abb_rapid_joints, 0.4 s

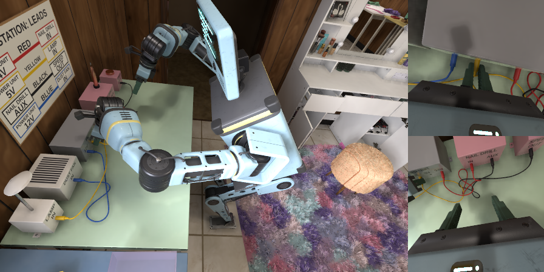R joints 154 29 -90 100 92 -91 70, 570 -107 173, 40 0 -92, 2 -100 1, 70. L joints 136 24 -92 80 76 -79 58, 695 120 42, 41 0 -91, 1 -100 1, 11. Torso joints 217. Base. Camera 348 698 729, -10 -69 -72, -99 0 14
T_ROB_R: MoveAbsJ [154.5,29.1,-90.0,100.4,92.5,-90.9,70.0], vmax, fine, tool0;
T_ROB_R: g_MoveTo 69.6;
T_ROB_L: MoveAbsJ [135.8,23.6,-91.5,79.6,76.2,-79.3,58.4], vmax, fine, tool0;
T_ROB_L: g_MoveTo 11.4;
Set_torso [217.1];
Set_base [0.0,0.0,0.0];

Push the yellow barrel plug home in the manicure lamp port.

T_ROB_L: MoveAbsJ [136.0,23.6,-91.5,80.0,76.6,-80.0,58.6], vmax, fine, tool0;
T_ROB_L: g_MoveTo 29.6;
Set_base [-0.3,0.1,0.0];
